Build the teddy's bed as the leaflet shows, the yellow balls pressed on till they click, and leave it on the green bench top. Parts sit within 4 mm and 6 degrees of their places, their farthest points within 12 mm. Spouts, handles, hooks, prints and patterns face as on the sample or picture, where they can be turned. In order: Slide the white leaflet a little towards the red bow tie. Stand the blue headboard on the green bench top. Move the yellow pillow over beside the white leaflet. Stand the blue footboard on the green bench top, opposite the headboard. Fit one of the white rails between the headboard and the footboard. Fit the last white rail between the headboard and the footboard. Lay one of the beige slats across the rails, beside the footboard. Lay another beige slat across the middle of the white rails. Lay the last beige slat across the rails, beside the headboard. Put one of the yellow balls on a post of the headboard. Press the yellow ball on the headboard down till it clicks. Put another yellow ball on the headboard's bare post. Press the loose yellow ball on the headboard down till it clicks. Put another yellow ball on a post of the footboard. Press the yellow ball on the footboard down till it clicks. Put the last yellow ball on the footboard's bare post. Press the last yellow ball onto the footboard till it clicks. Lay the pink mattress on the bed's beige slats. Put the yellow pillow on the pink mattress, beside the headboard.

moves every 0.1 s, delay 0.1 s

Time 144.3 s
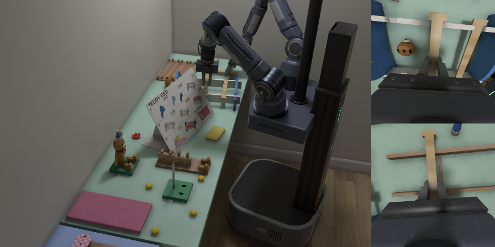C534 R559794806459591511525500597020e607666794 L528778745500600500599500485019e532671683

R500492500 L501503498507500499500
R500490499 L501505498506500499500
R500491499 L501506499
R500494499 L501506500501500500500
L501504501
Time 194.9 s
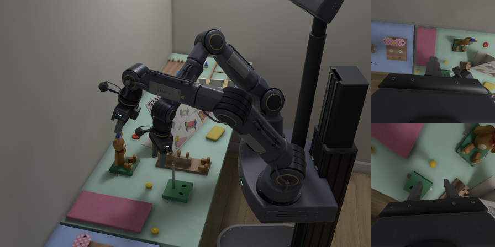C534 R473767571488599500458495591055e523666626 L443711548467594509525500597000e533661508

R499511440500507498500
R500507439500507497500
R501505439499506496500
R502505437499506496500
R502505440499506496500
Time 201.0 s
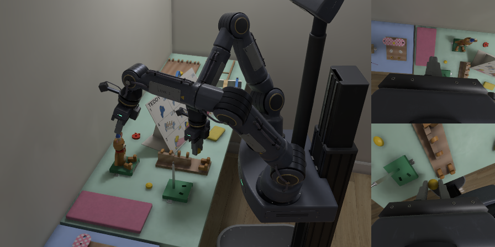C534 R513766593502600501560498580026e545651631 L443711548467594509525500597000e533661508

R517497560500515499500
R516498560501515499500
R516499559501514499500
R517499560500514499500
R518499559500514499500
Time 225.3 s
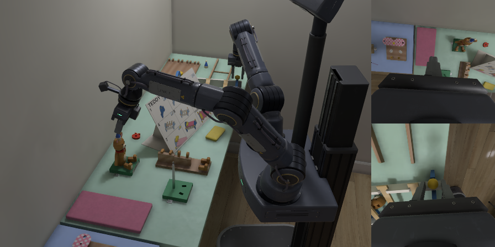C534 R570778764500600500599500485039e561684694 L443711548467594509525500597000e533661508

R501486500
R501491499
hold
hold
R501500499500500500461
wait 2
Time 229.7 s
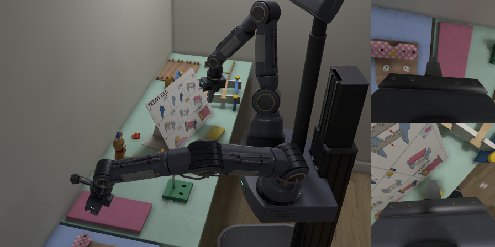C534 R527767683489599511591505541000e577648655 L421771514470593521525486596000e513693491

R471500443501489502500
R471500442501489503500
R472500443501489503500
R471500444501489503500
R471500443501489503500
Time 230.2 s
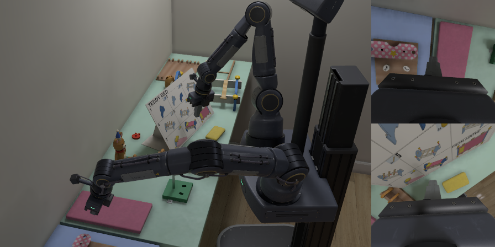C534 R511767653483598511580507560000e571648653 L421771514470593521525486596000e513693491

R471500444501489503500
R471499443500489503500
R471499443500489503500
R470500443500489503500
R471500444500489503500
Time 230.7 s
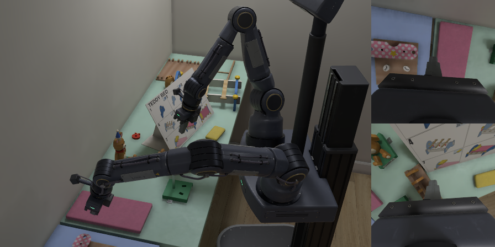C534 R494767622476597509565509575000e554649643 L421771514470593521525486596000e513693491

R471500444500489503500e470510473
R471499443500489503500e471512473
R471499444500489504500e474513472
R471500443500488504500
R470500443500488503500
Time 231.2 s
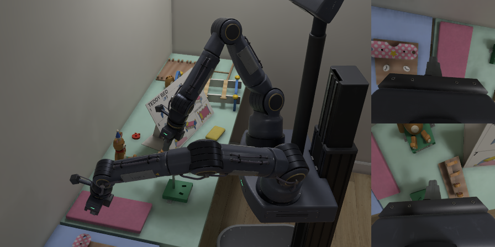C534 R478767591469595504548512587000e538655627 L421771514470593521525486596000e513693491

R470501444500489503500
R470502447499490503500
R472504452499490503500
R474505461499492503500
R481505475500495502500
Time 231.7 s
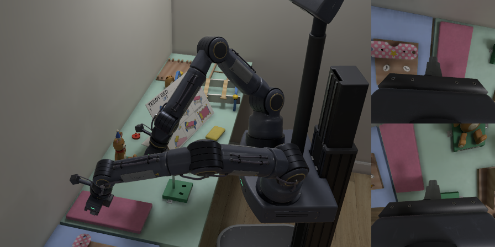C534 R460770560464593497528514595000e523668609 L421771514470593521525486596000e513692491

R487505488500497502500
R494503496
hold
hold
hold
hold
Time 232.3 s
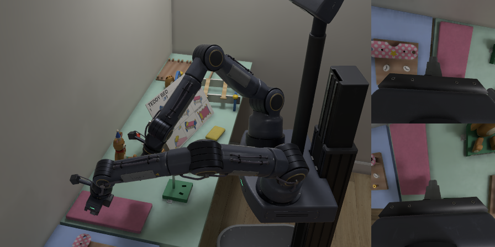C534 R456771557463593496526514596000e521671606 L421771514470593521525486596000e513692491

hold
R501500503
hold
R500499502
hold
hold
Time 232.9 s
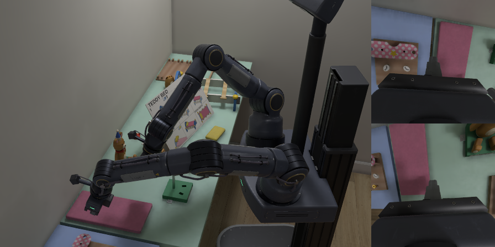C534 R456771557463593496526514596000e521671607 L421771514470593521525486596000e513693491

R497505501 L502505501
R492510501 L502511502
R487515502 L502518503500501499500e496513497
R485518503 L503522503
R484519503 L504523503
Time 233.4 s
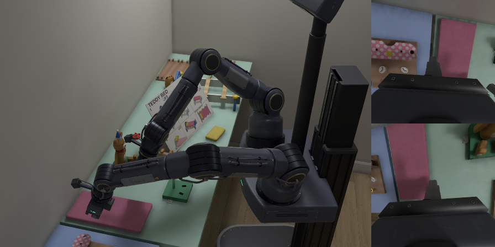C534 R452776557463593496526514596000e518675606 L422777515471593522526486595000e512695490

R484518502 L504522504
R484517502 L504522504
R485517502 L503521503
R485517503e487522502 L503521503
R485517503 L503519504
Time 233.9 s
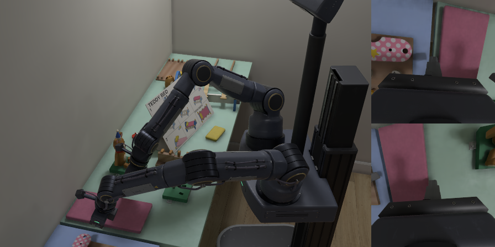C534 R443787558463593497526514596000e512685604 L423790516471593522526486595000e510701490

R485517503 L504512506
R486516502 L504505507
R489511499 L503500508
R494505496 L502498508
R497501493 L503498508
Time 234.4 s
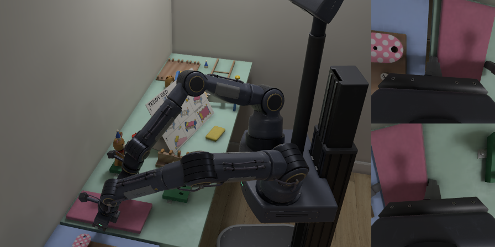C534 R435795558463593497526514596000e506697603 L424795520471593522526486596000e509703491

R498499492 L503499508
R499498492499500500500
R500499494
R500499496
R500499499
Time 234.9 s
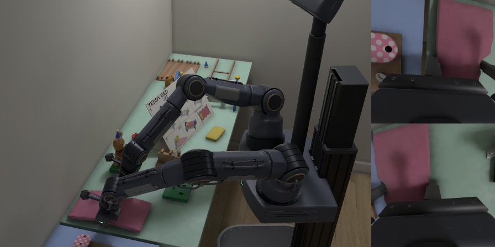C534 R434795555463593496526514596000e506699601 L425795521471593522526486596000e509702492

hold
hold
hold
R501492501 L501492501
R501484501 L501484501
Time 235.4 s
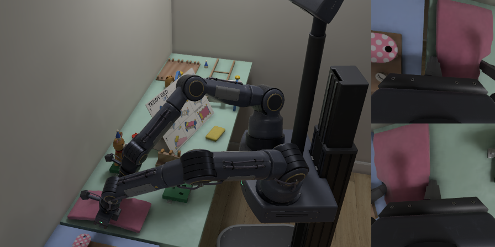C534 R434794555463593496526514596000e506698601 L425794521471593522526486596000e509701492

R501476500 L501475501
R501471501 L502470502
R502466505 L504467506500499500500
R505466510500498500500 L507466511500498500500
R508466518500496500500 L512466518500496500500
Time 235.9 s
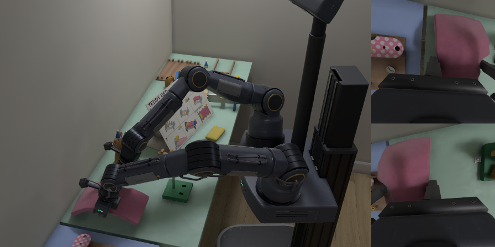C534 R434781556463593496525514596000e508691604 L426781523470593521525486596000e512694492

R510466526500495500500 L516466525500495500500
R511466531500494500500 L519465530500494500500
R512465532500493500500 L520465531500494500500
R512465531500494500500e513479536 L519465529500494500500
R511464531500494500500e515481536 L518463530500493500500
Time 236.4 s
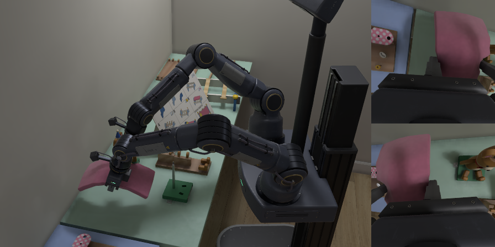C534 R440760572464593492514514598000e517673623 L436760538468593518514486598000e521674501

R510464531500493499500 L518463530500493500500
R510463530500493499500 L518463530500494500500
R512464530500494500500 L519464530500494500500e514483513
R513465532500495500500 L520465531500495500500e513485513
R514467532500495500500 L520467532500496500500
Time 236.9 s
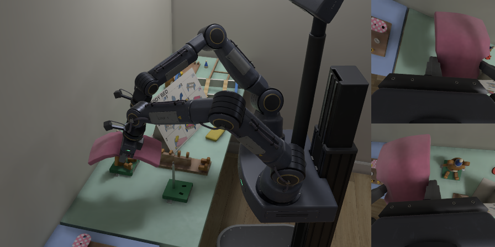C534 R445743587465593488503514599000e526665636 L444743552466593514503486599000e529664508

R514468532500495500500 L519468533500496500500
R514470531500496500500 L519470531500496500500
R514473529500497499500 L518472529501496500500
R511480522500498499500 L514479522
R507488513500498500500 L509488513500499500500
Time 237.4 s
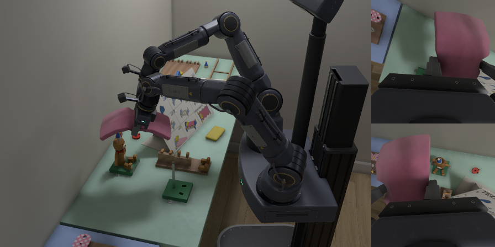C534 R453726604466593485495514599000e541657650 L455726570465593512496486599000e537656516

R503494505500499500500 L504495506
hold
R501499499 L501499500
hold
hold
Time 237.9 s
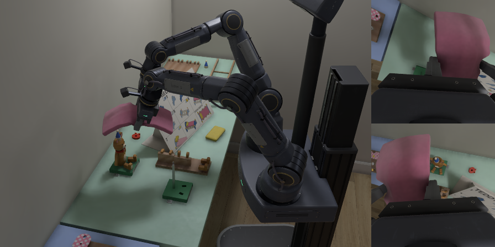C534 R454725606466593485495514599000e542657650 L456725571465593511495486599000e537656517

hold
R501499498 L501499499
hold
L501499499
hold
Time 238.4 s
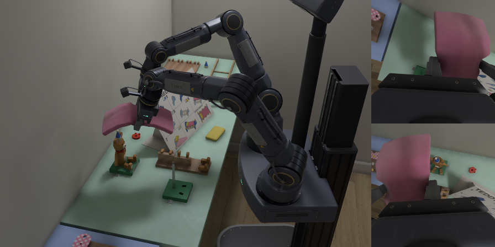C534 R454725606466593485495514599000e542657650 L456725571465593511495486599000e537656517

hold
hold
B500498498
B500497495
R501500500 B500495493
B500494491
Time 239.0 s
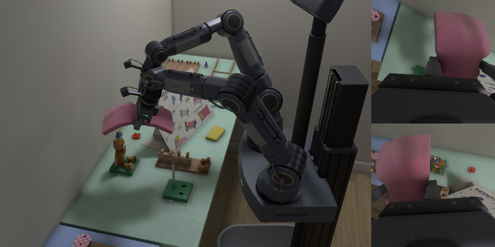C534 R454725608466593485496514599000e543657652 L456725573465593512496486599000e537656519

B500492489
B500491487
B500490486
B500490486
B500490486
